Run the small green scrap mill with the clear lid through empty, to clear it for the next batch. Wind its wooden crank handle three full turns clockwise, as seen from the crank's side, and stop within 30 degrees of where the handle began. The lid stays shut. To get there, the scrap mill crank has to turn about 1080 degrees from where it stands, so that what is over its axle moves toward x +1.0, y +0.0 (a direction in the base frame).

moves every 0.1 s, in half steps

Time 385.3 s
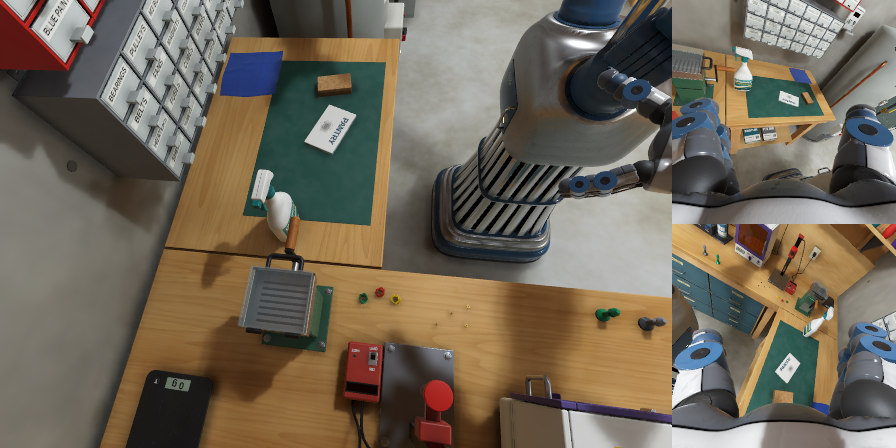C566 R547585458492545411409460488115t500428616i515570617m485570617e629559503 L576595315419533548533458584115t500572616i515429617m485429617e646556359

hold
R500502500 L500502500
R500510500e500510500 L500510500e500510500
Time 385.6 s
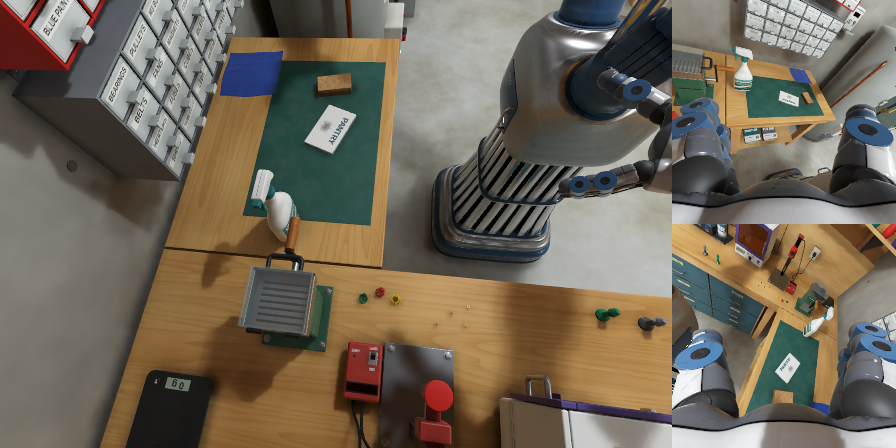C566 R547585458492545411409460488115t500428616i515570617m485570617e629559503 L576595315419533548533458584115t500572616i515429617m485429617e646556359

R500522500e500524500 L500522500e500524500
R500532500e500536500 L500532500e500536500
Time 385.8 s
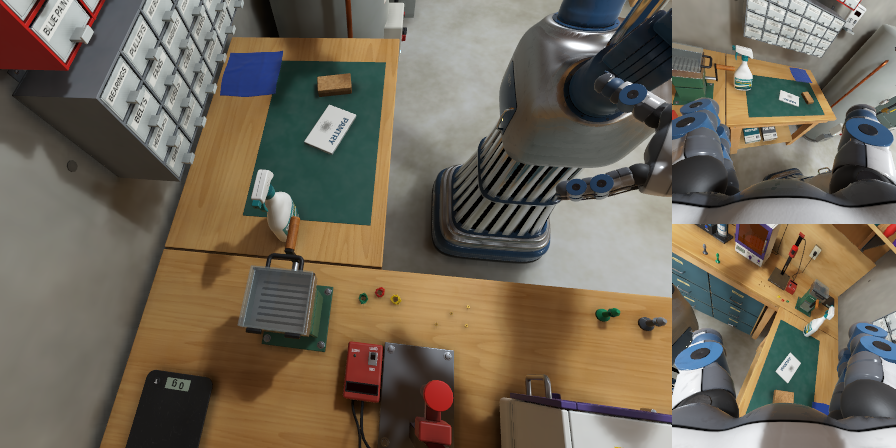C566 R547588458492545411409460488115t500428616i515570617m485570617e629562503 L576598315419533548533458584115t500572616i515429617m485429617e646558359

R500540500e500540500 L502540499e500540500
R502548499e500540500 L502548499e499542498
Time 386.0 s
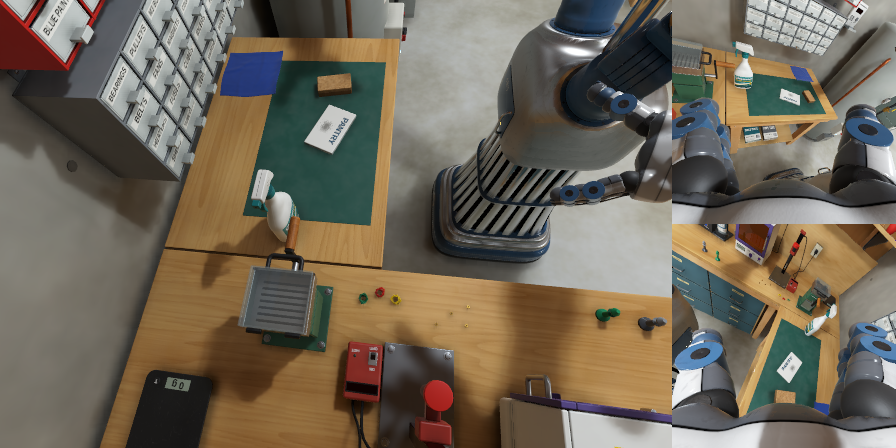C566 R547592458492545411409460488115t500428616i515570617m485570617e629566503 L576602315419533548533458585115t500572616i515429617m485429617e646563359

R502550499e501540502 L500550500e498542497
R501544502e501540502 L500544500e499540498
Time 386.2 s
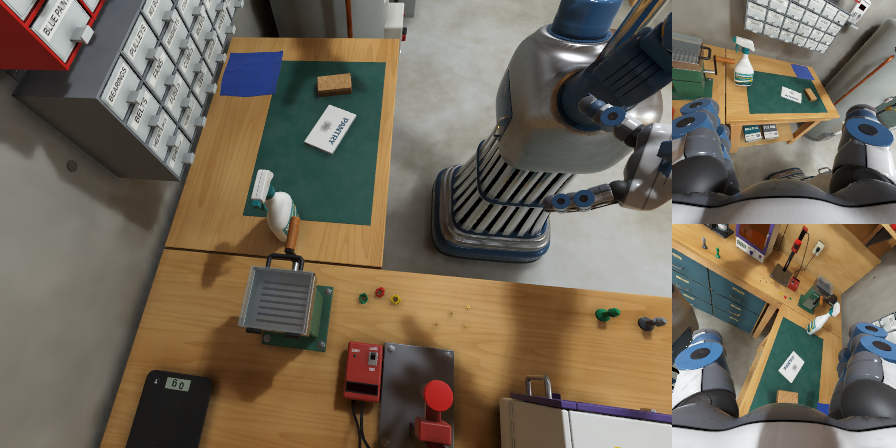C566 R547598458492545411409460488115t500428616i515570617m485570617e629571503 L576608315419533549533458584115t500572616i515429617m485429617e646567358

R501540502e500540500 L500540500e500540500
R500540500e500540500 L501540502e500540500
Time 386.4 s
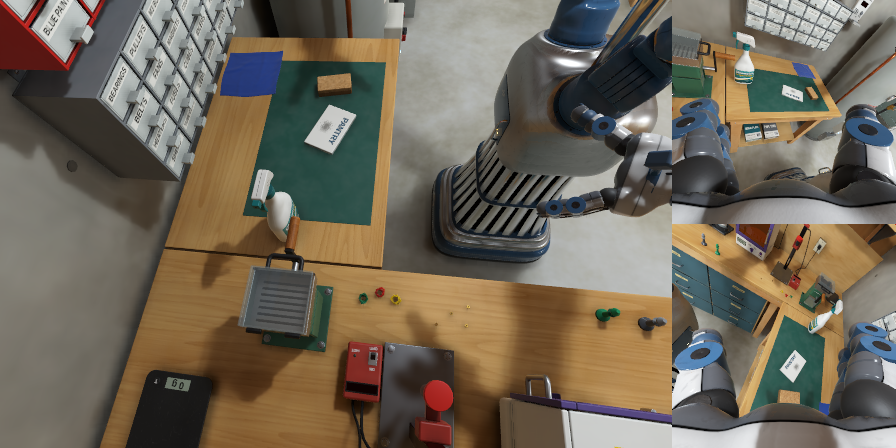C566 R547603458492545411409460488115t500428616i515570617m485570617e629575503 L576613315419533548533458584115t500572616i515429617m485429617e645572358

R502538499e500540500 L500538500e500540500
R500538500e500540500 L500538500e500540500
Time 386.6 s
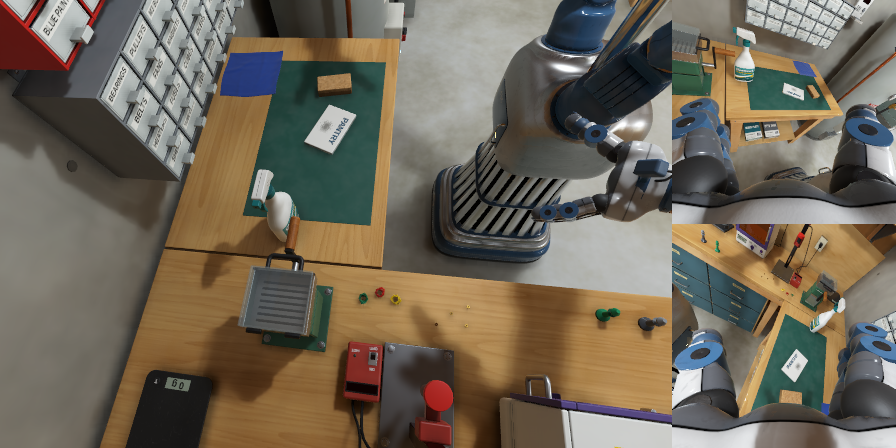C566 R547607458492545411409460488115t500428616i515570617m485570617e629579503 L576617315419533548533458584115t500572616i515429617m485429617e645576358

R500538500e500540500 L500538500e500540500
R500540500e500540500 L502540499e500540500
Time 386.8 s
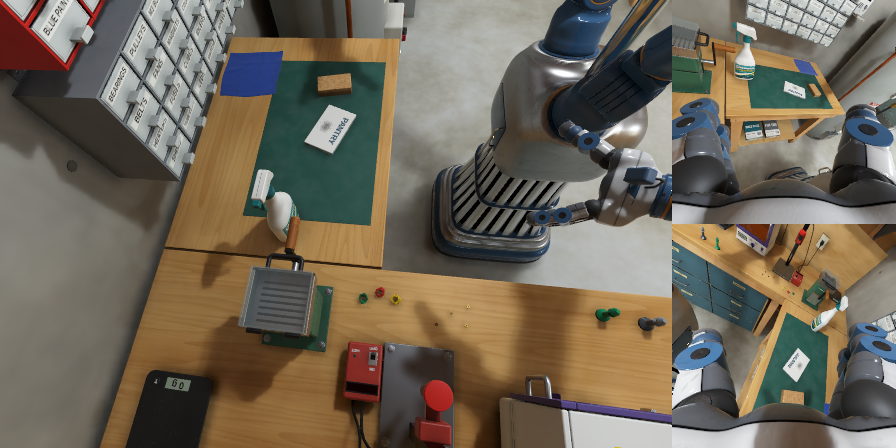C566 R547611458492545411409460488115t500428616i515570617m485570617e629584503 L576621315419533549533458584115t500572616i515429617m485429617e645580358

R500538500e500540500 L502538499e500540500
R502538499e500540500 L500540500e500540500
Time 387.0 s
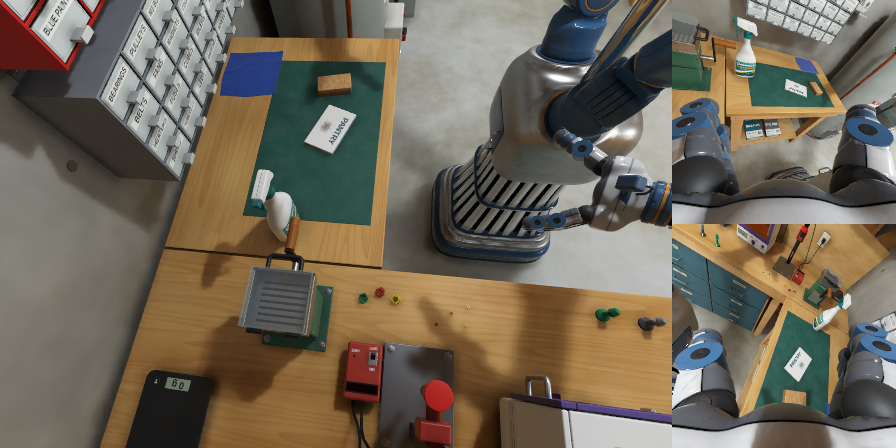C566 R547616458492545411409460488115t500428616i515570617m485570617e629588503 L576626315419533548533458584115t500572616i515429617m485429617e645585358

R502540499e502540499 L500540500e500540500
R500540500e500540500 L501540502e500540500
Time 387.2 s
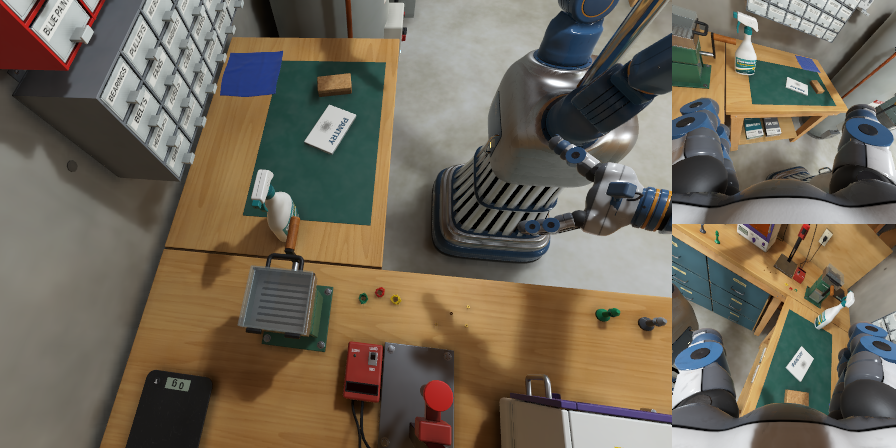C566 R547620458492545411409460488115t500428616i515570617m485570617e629593503 L576630315419533548533458584115t500572616i515429617m485429617e645589358

R500538500e500540500 L501538502e501540502
R501538502e500540500 L500538500e500540500
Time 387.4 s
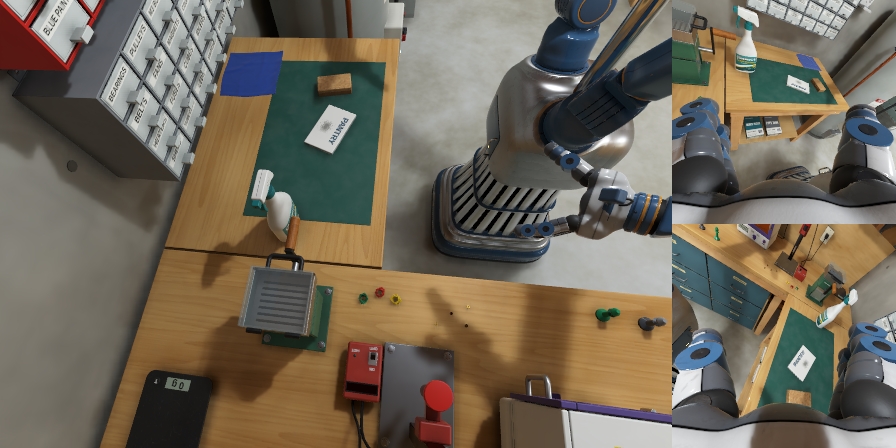C566 R547625458492545411409460488115t500428616i515570617m485570617e629597503 L576635315419533548533458584115t500572616i515429617m485429617e646594358

R500538500e500540500 L500540500e500540500
R500538500e500540500 L500538500e500540500
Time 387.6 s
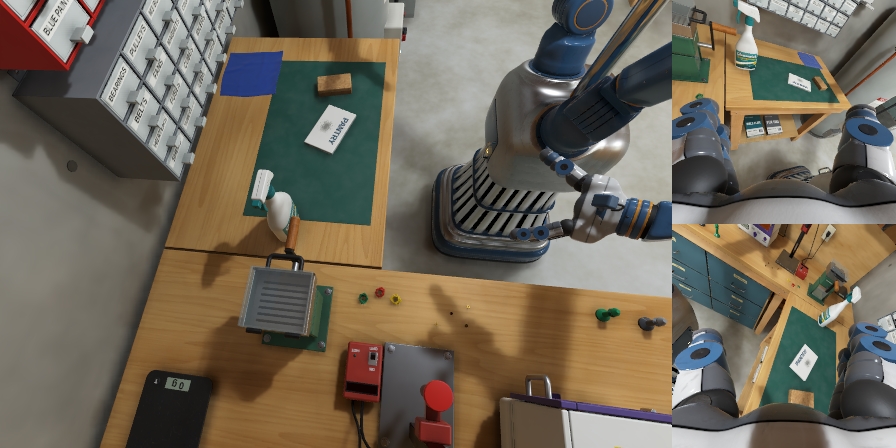C566 R547629458492545411409460488115t500428616i515570617m485570617e629601503 L576639315419533548533458584115t500572616i515429617m485429617e645598358

R500538500e500540500 L502536499e500540500
R500532500e502540499 L502532499e501540502
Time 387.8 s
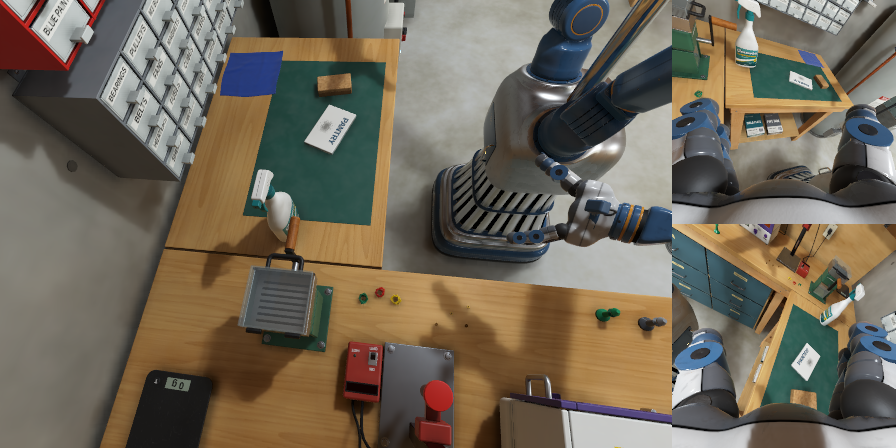C566 R547633458492545411409460488115t500428616i515570617m485570617e629606503 L576643315419533549533458584115t500572616i515429617m485429617e645602358

R502524499e502536499 L500524500e504536502
R502512499e502520499 L500512500e503520501
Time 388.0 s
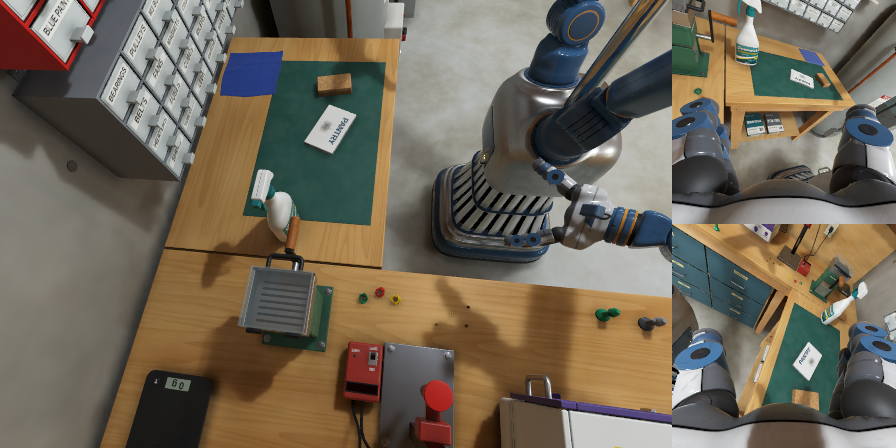C566 R547636458492545411409460488115t500428616i515570617m485570617e629610503 L576646315419533548533458584115t500572616i515429617m485429617e646607359

hold
hold
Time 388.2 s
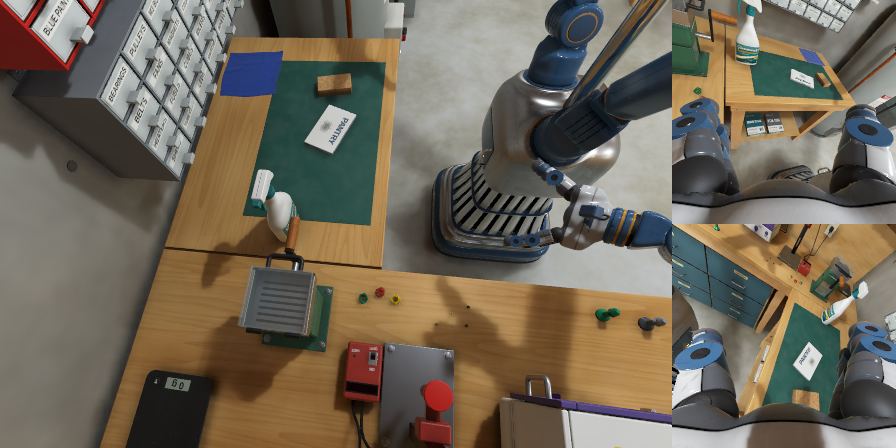C566 R547636458492545411409460488115t500428616i515570617m485570617e629611503 L576646315419533548533458584115t500572616i515429617m485429617e646607359

hold
hold
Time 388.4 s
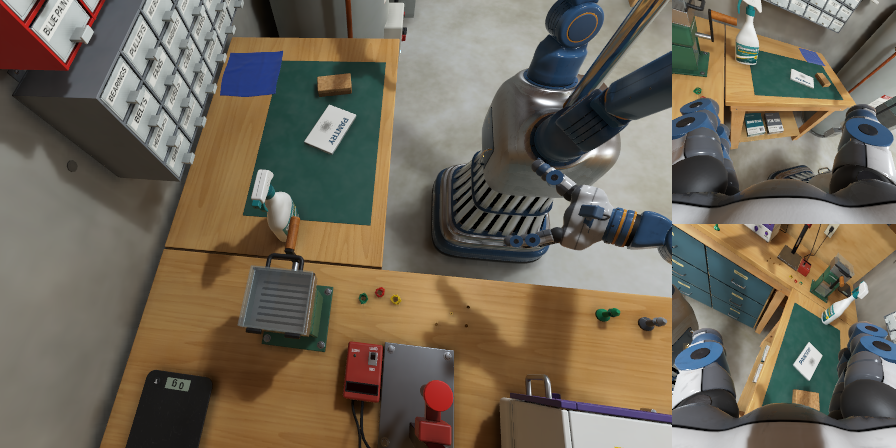C566 R547636458492545411409460488115t500428616i515570617m485570617e629610503 L576646315419533548533458584115t500572616i515429617m485429617e646607359

hold
L488504500493500504500t500495500i500506500m500506500
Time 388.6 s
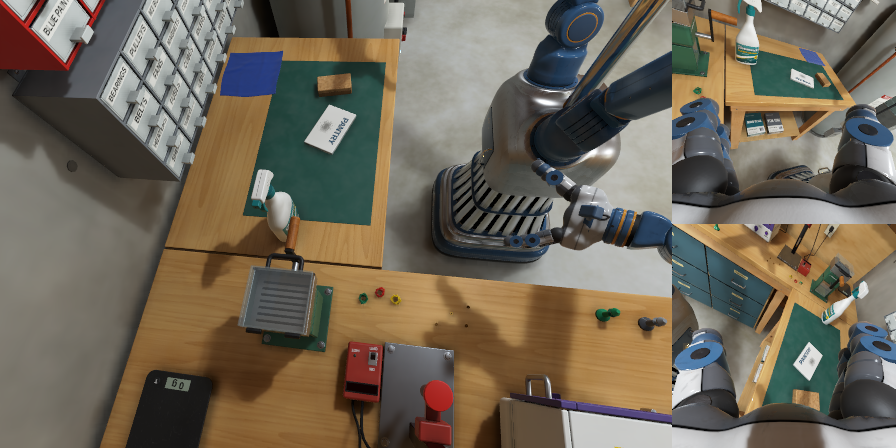C566 R547636458492545411409460488115t500428616i515570617m485570617e629610503 L576646315419533548533458584115t500572616i515429617m485429617e646607359

L472506501485500510500t500489500i500511500m500511500
L456508502477502512500t500488500i500512500m500512500
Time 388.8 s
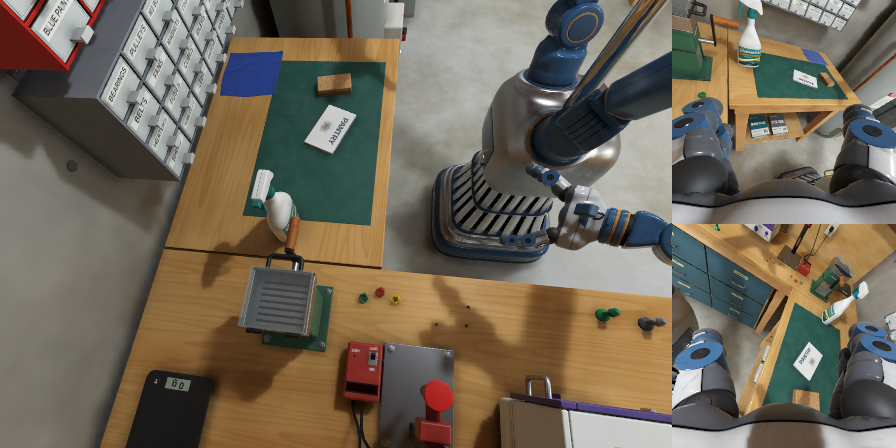C566 R547636458492545411409460488115t500428616i515570617m485570617e629610503 L573647315418533547535464587110t500567617i515435618m485435618e646607359

L444512503469502515500t500489499i500510499m500510499
L440514503466500517500t500490499i500511499m500511499
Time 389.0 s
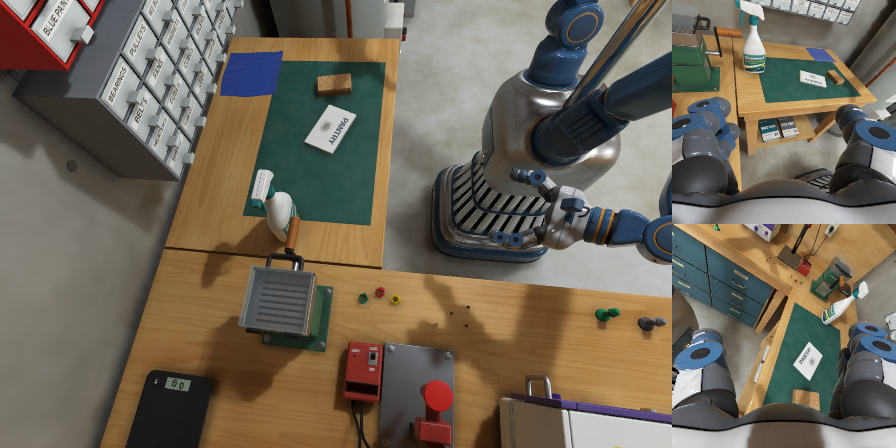C566 R547636458492545411409460488115t500428616i515570617m485570617e629610503 L567648316417534544537476590095t500560616i515442618m485442618e645607358

L440514503466498517500t500489500i500511500m500511500
L440512503468498516500t500488500i500512500m500512500
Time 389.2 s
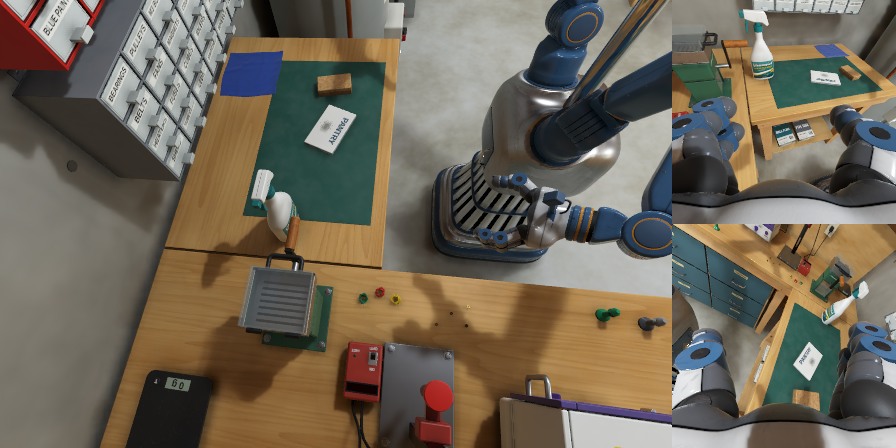C566 R547636458492545411409460488115t500428616i515570617m485570617e629610503 L561650316414533539538490592084t500554616i515448617m485448617e644607358

L440514503468498516500t500488500i500512500m500512500
L440514503467498515500t500488500i500512500m500512500
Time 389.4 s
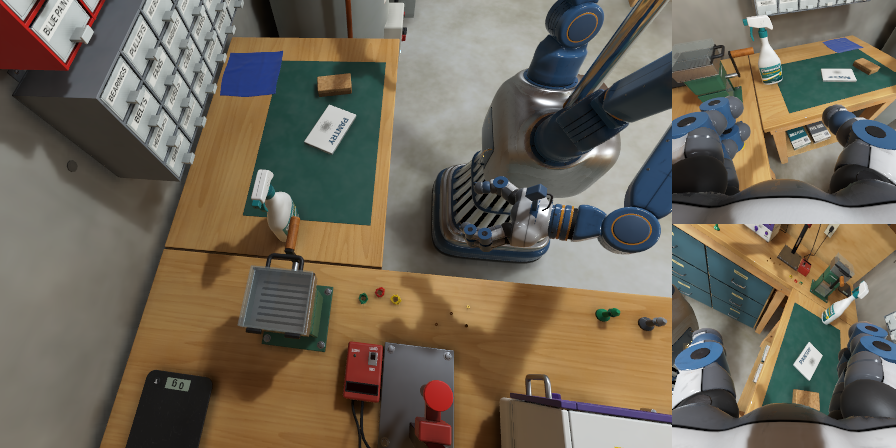C566 R547636458492545411409460488115t500428616i515570617m485570617e629610503 L554652316412533535538504592070t500547616i515455617m485455617e643608357

L440514503467498515500t500488500i500512500m500512500
L441514505467498515500t500488500i500512500m500512500
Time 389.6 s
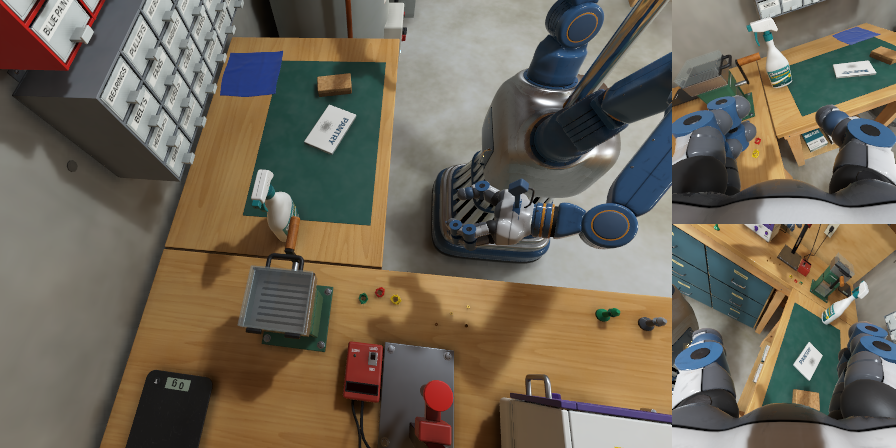C566 R547636458492545411409460488115t500428616i515570617m485570617e629610503 L547653317410532530537518591057t500541616i515461618m485461618e641608357

L441514505465496513500t500497499i500502499m500502499
L441514505465496513500t500490497i500508498m500508498
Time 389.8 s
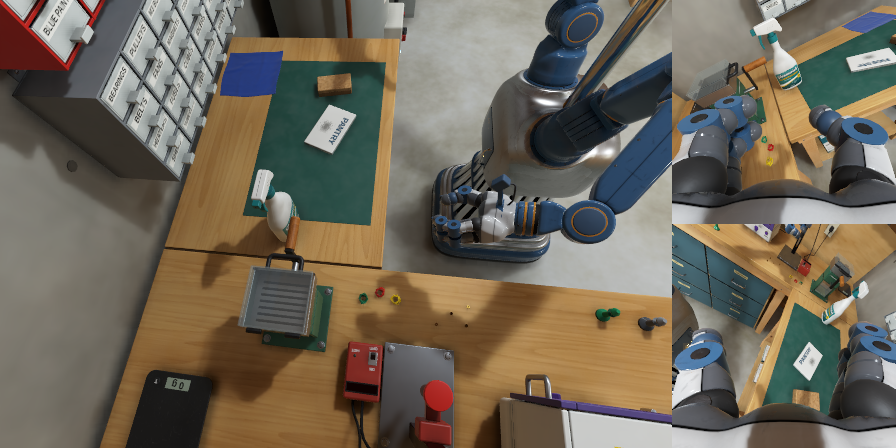C566 R547636458492545411409460488115t500428616i515570617m485570617e629610503 L541655317408531525535531588047t500535616i515466617m485466617e639608356

L441516505465498513500t500496500i500504500m500504500
L440516503466498510500t500494498i500505499m500505499
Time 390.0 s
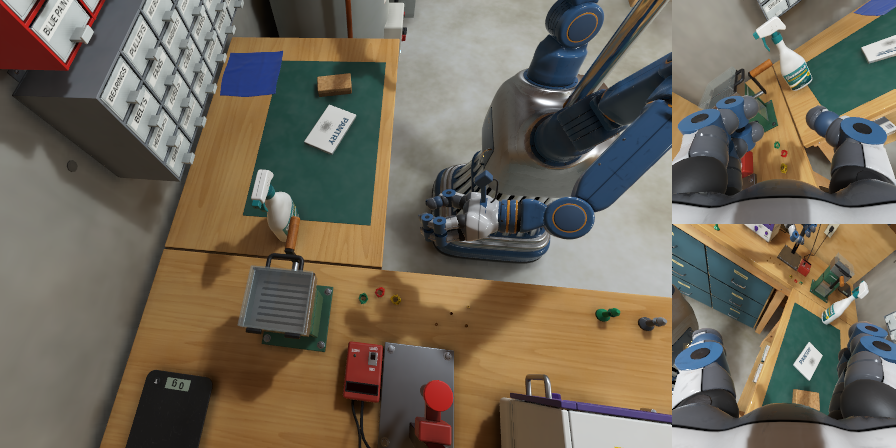C566 R547636458492545411409460488115t500428616i515570617m485570617e629610503 L534656318407530521533544583040t500532615i515468617m485468617e636609355

R500500500 L440516503466496510500t500488496i500510497m500510497
L441514505466496510500t500500501i500500501m500500501
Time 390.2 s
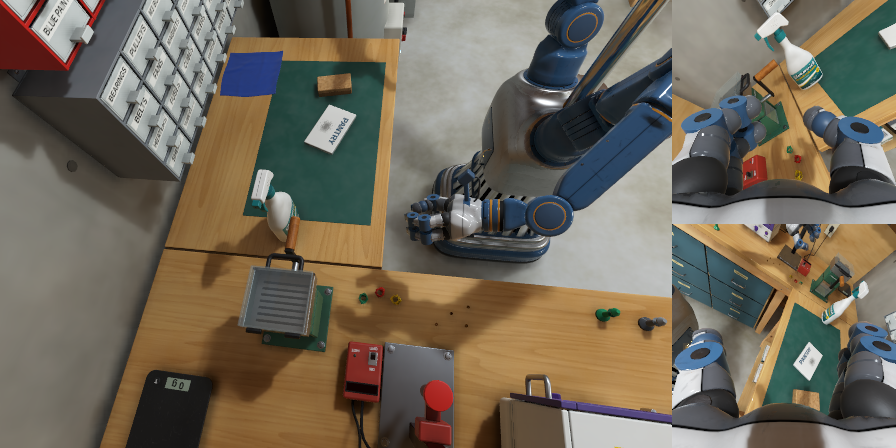C566 R547636458492545411409460488115t500428616i515570617m485570617e629610503 L527658318406529516530556577034t500528614i515471616m485471616e633610354

L441514505465496508500t500496499i500504499m500504499
L440516503465496508500t500506503i500497502m500497502
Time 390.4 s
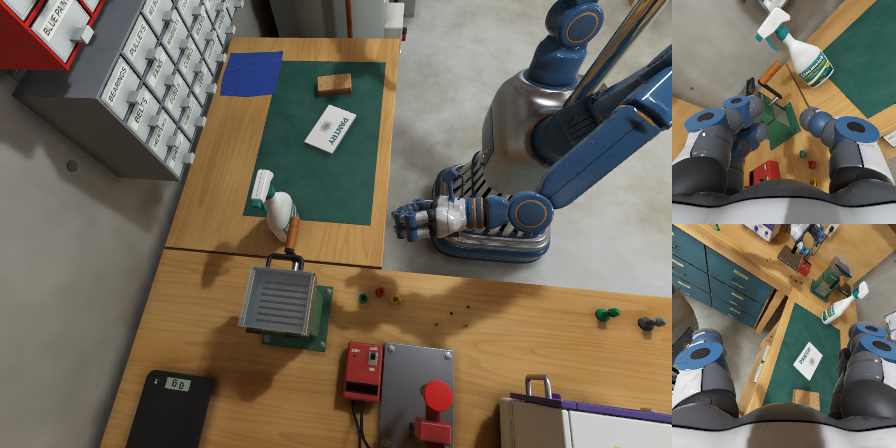C566 R547636458492545411409460488115t500428616i515570617m485570617e629610503 L521660319404528511527566570032t500527614i515473616m485473616e629611353

L440516503467496507500
L440516503467498507500
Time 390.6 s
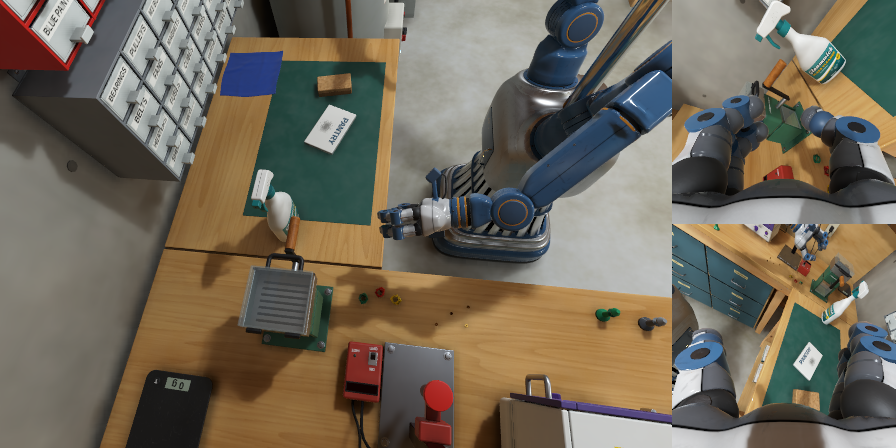C566 R547636458492545411409460488115t500428616i515570617m485570617e629610503 L514662319404526506524576561035t500529615i515472617m485472617e624612352

L440514503464498507500
L442514502464498507500t500501500
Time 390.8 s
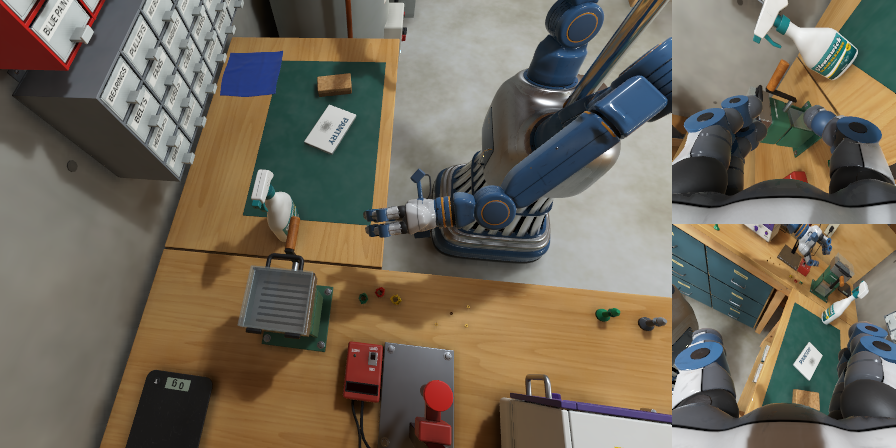C566 R547636458492545411409460488115t500428616i515570617m485570617e629610503 L507664319403524503522584550037t500531616i515471617m485471617e619614352

L442514502466498506500
L441514500464498504500
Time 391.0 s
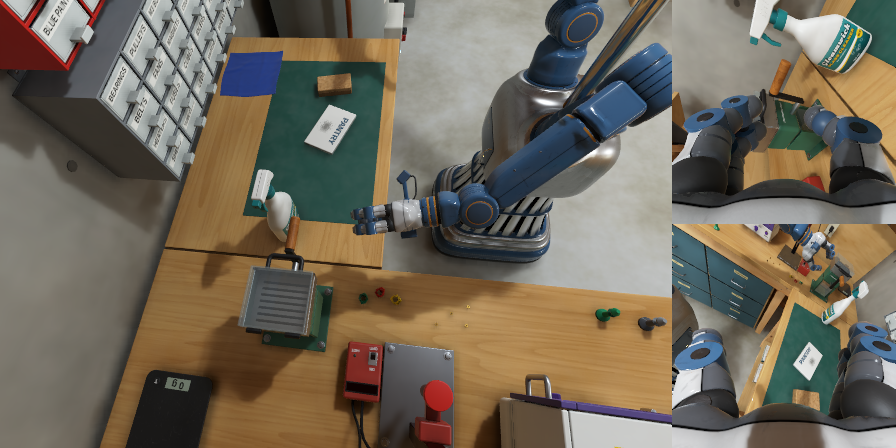C566 R547636458492545411409460488115t500428616i515570617m485570617e629610503 L501665319403522499520590539038t500531616i515471617m485471617e614616352

L440514499464498504500
L441514498464498504500
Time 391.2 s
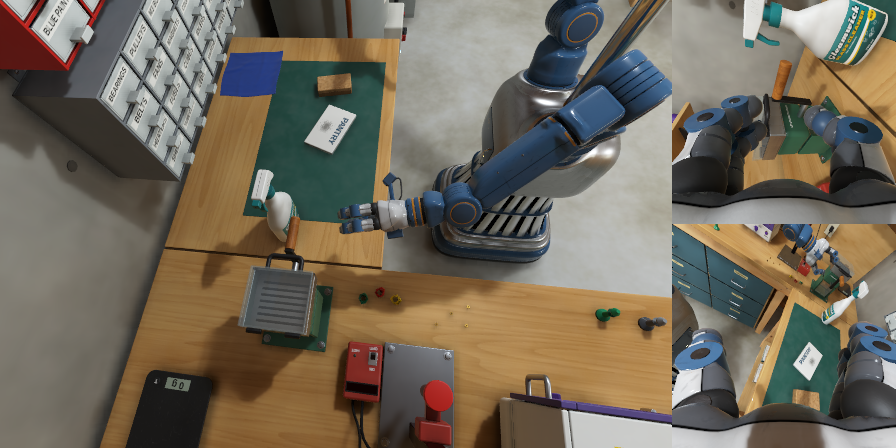C566 R547636458492545411409460488115t500428616i515570617m485570617e629610503 L494667319402521496519595526038t500531616i515471617m485471617e608619352

L441512498465500501500
L448510498469500501500
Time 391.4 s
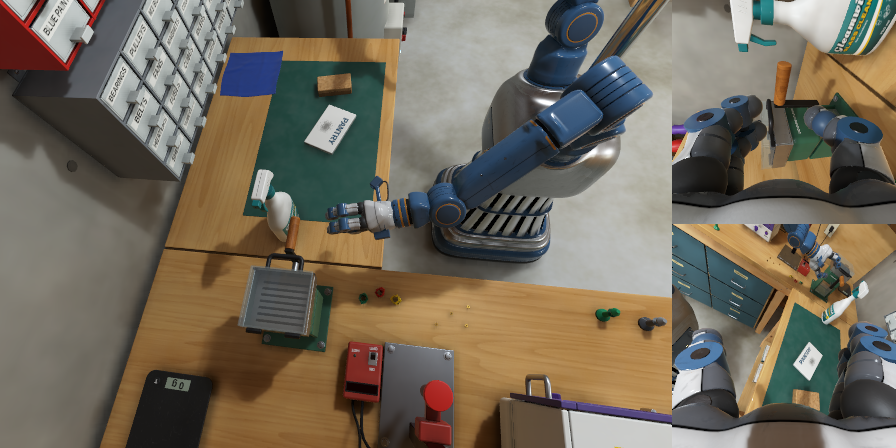C566 R547636458492545411409460488115t500428616i515570617m485570617e629610503 L487669319402520493519597514038t500531616i515471617m485471617e602622353

L459508496475500502500
L470504498479500501500
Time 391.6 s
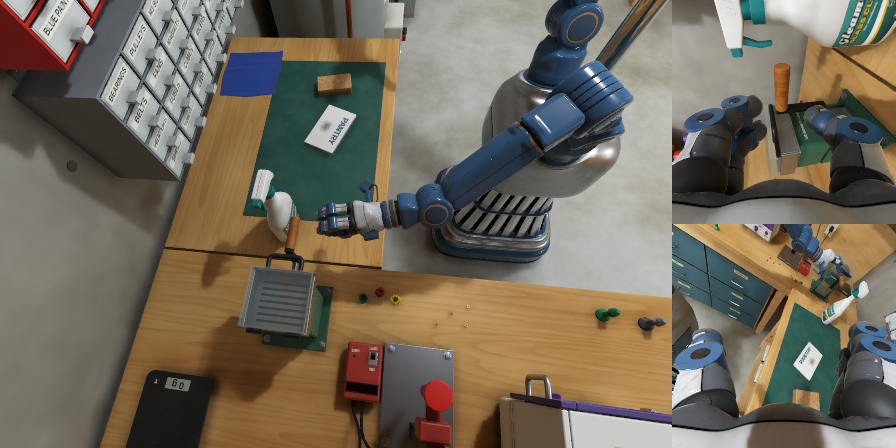C566 R547636458492545411409460488115t500428616i515570617m485570617e629610503 L482670319402519491518598504038t500531616i515471617m485471617e598624353

L480502499486500500500
L488500500
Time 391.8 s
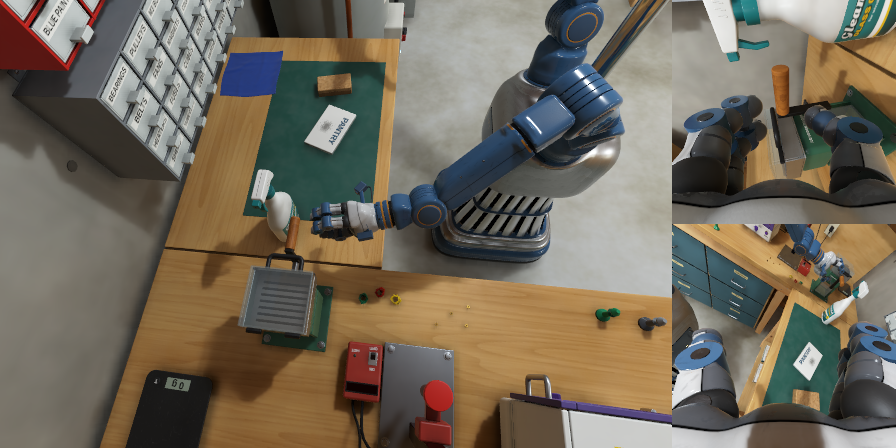C566 R547636458492545411409460488115t500428616i515570617m485570617e629610503 L480670319402518490518598498038t500531616i515471617m485471617e596626354

L497498499498500501500
hold
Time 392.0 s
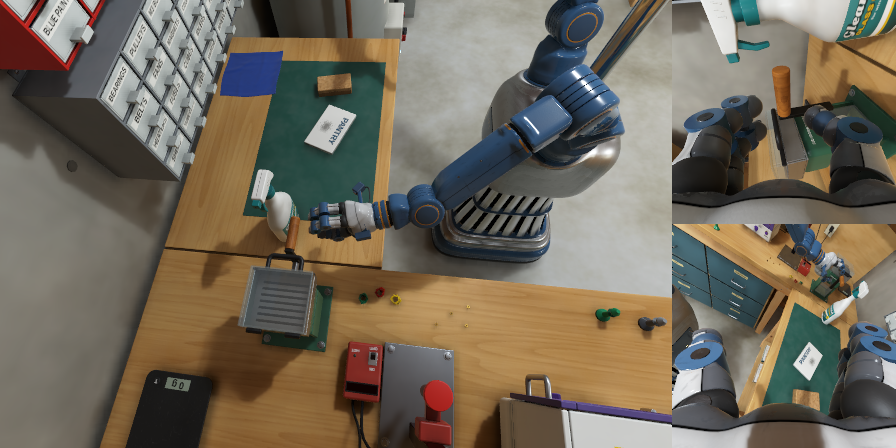C566 R547636458492545411409460488115t500428616i515570617m485570617e629610503 L479670319402518490518598497038t500531616i515471617m485471617e595626354

hold
L500500500
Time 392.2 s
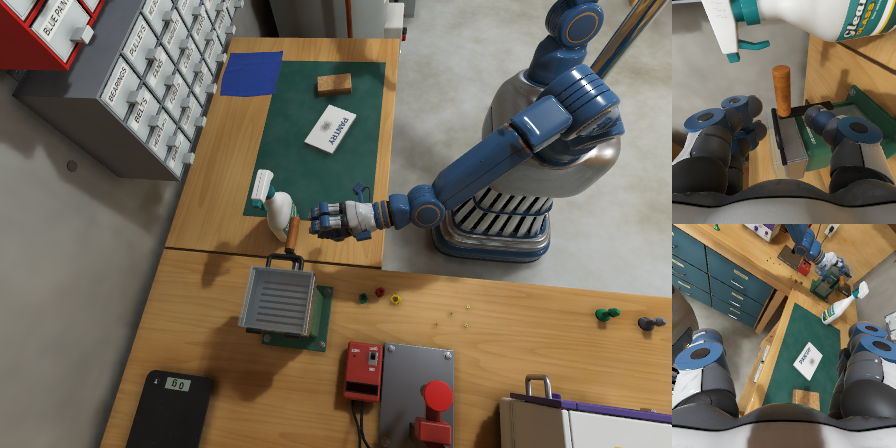C566 R547636458492545411409460488115t500428616i515570617m485570617e629610503 L479670319402518490518598497038t500531616i515471617m485471617e595626354

hold
L493500500
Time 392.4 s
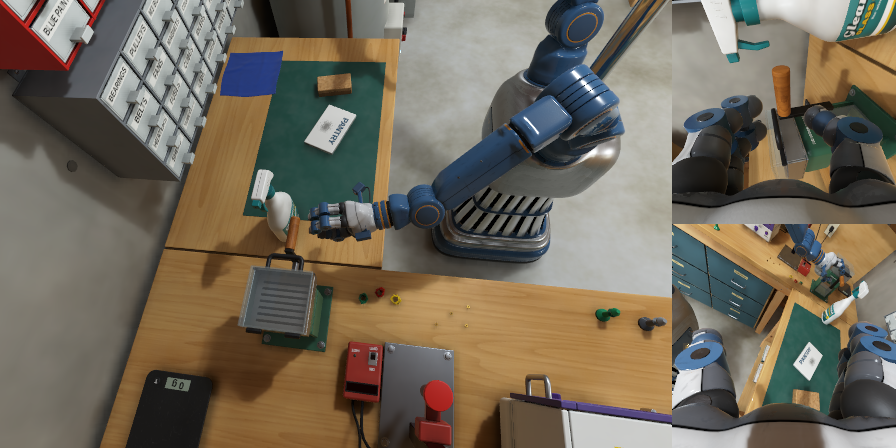C566 R547636458492545411409460488115t500428616i515570617m485570617e629610503 L479670319402518490518598498038t500531616i515471617m485471617e595626354

L478502500
L460506500
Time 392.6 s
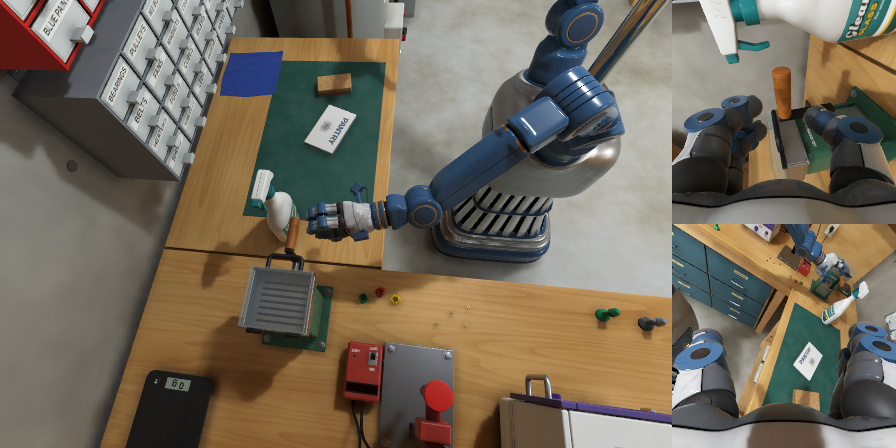C566 R547636458492545411409460488115t500428616i515570617m485570617e629610503 L477670319402518490518598498038t500531616i515471617m485471617e593628354

L445508500e462540493
L435508499t500494500i500506500m500506500
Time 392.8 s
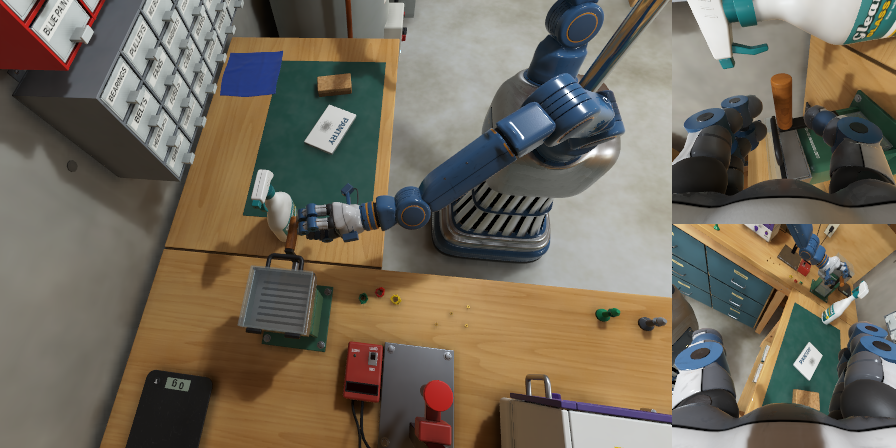C566 R547636458492545411409460488115t500428616i515570617m485570617e629611503 L471671319402518490518598497038t500531616i515471617m485471617e589632354

L432508494t500489500i500511500m500511500
L430506495i500510500m500510500
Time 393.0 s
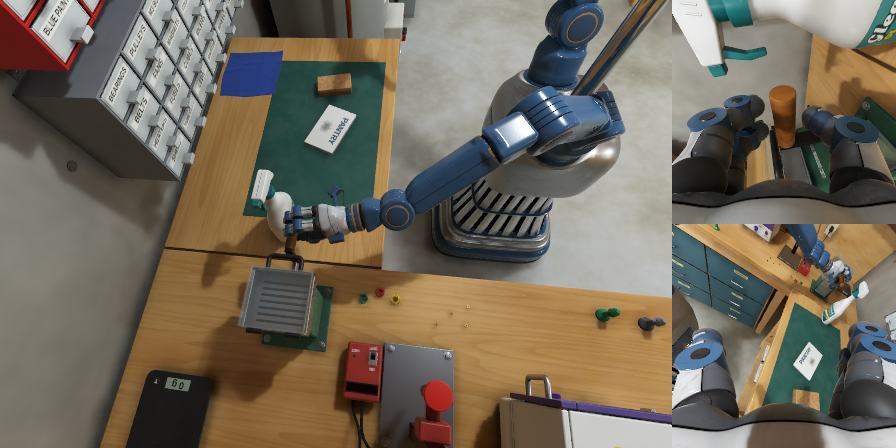C566 R547636458492545411409460488115t500428616i515570617m485570617e629611503 L463672318402518490518598498030t500527616i515474618m485474618e584638353

L432508494500500500500t500494498i500505498m500505498
L435502495501498509500t500498500i500503500m500503500
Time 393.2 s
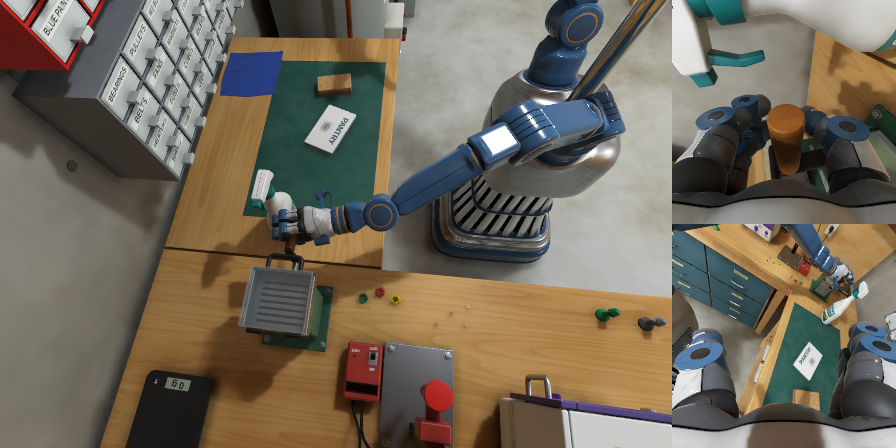C566 R547636458492545411409460488115t500428616i515570617m485570617e629611503 L456673318402518491518598498020t500522616i515479617m485479617e578646353

L437494498502496522500t500497499i500503499m500503499
L443490504503494531500t500490496i500508497m500508497
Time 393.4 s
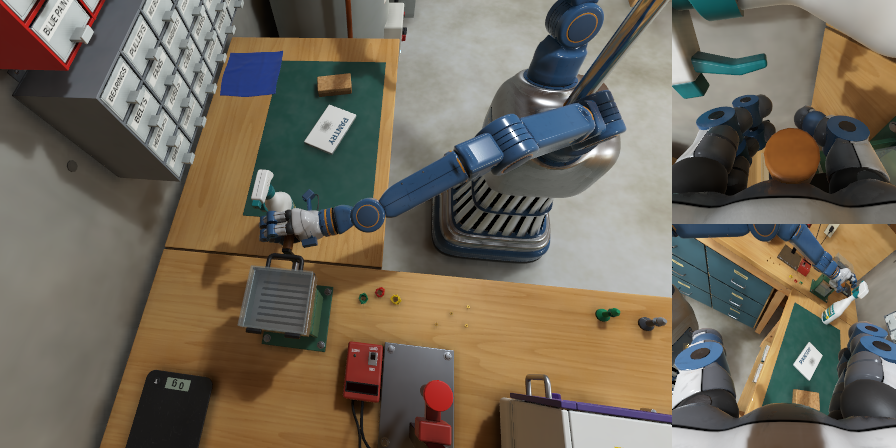C566 R547636458492545411409460488115t500428616i515570617m485570617e629611503 L449673318401511489511599499018t500521615i515480617m485480617e573656353

L451494505505490533500t500498500i500501500m500501500
L467498507503492531500t500495498i500505498m500505498
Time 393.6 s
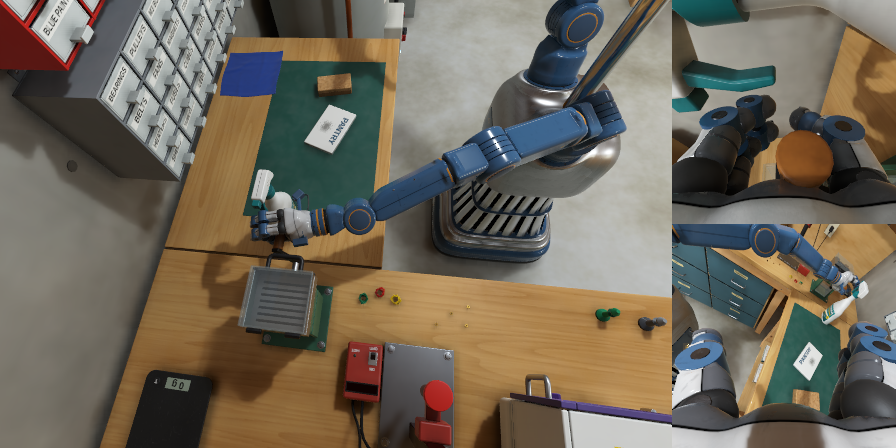C566 R547636458492545411409460488115t500428616i515570617m485570617e629611503 L444672318401500486499600501010t500516614i515484616m485484616e569666354

L487498509503500531500t500503502i500499501m500499501
L509500503502506529500t500499500i500501500m500501500
